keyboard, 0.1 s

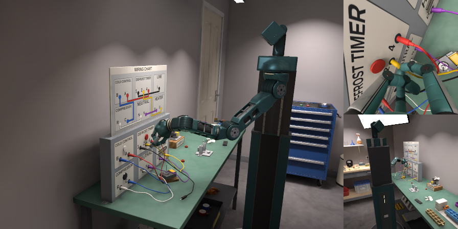R -93 463 1354, -55 79 26, 61 59 -52, 15, tips 0 29 106, 7 4 146, -9 5 148. Base. Camera 1504, 1 21 98, 100 -3 0

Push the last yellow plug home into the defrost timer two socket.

> z6
